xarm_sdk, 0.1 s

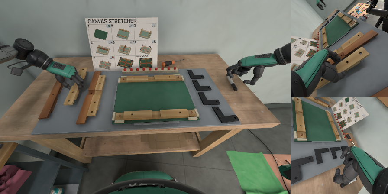R 463 -432 133, -1 0 -100, 71 70 -1, 23, tips 16 20 106, 17 73 108, 6 43 74, -10 41 66, -21 39 60. L 530 330 61, 0 0 -100, -3 100 0, 30, tips 15 -24 124, 23 -70 125, 6 -69 125, -10 -40 61, -21 -40 54. Base. Head -3 46. Camera 114 -4 462, 64 -4 -77, -5 -100 0
right.set_servo_cartesian([462.8, -432.1, 133.2, -179.7, -0.3, 134.7])
right.set_gripper_position(204)
right.move_thumb(16.4, 20.2, 106.0)
right.move_index(16.8, 73.1, 107.9)
right.move_middle(5.9, 43.5, 74.3)
right.move_ring(-9.8, 40.5, 66.1)
right.move_little(-21.4, 39.0, 60.0)
left.set_servo_cartesian([530.3, 330.2, 61.3, 179.9, 0.1, -178.2])
left.set_gripper_position(267)
left.move_thumb(15.4, -24.4, 124.0)
left.move_index(23.0, -69.7, 125.1)
left.move_middle(5.8, -69.4, 125.2)
left.move_ring(-9.8, -40.5, 60.7)
left.move_little(-20.8, -39.7, 54.5)
base.move(0.0, 0.0, 0.0)
head.move(-3.1, 45.6)

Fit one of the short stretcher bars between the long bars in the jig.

right.set_servo_cartesian([462.2, -432.4, 132.8, -179.7, -0.3, 134.7])
right.set_gripper_position(205)
right.move_thumb(16.3, 20.1, 106.0)
right.move_index(16.8, 73.2, 107.9)
right.move_middle(5.8, 43.4, 73.7)
right.move_ring(-9.9, 40.5, 66.1)
right.move_little(-21.2, 39.0, 60.1)
left.set_servo_cartesian([525.0, 285.4, 86.0, 179.9, 0.1, -178.7])
left.set_gripper_position(138)
left.move_thumb(17.4, -51.1, 115.0)
left.move_index(21.5, -54.8, 121.1)
left.move_middle(5.4, -54.7, 119.4)
left.move_ring(-9.8, -40.5, 58.3)
left.move_little(-20.8, -39.7, 52.9)
base.move(-0.1, -0.2, 0.0)
head.move(-3.0, 45.5)
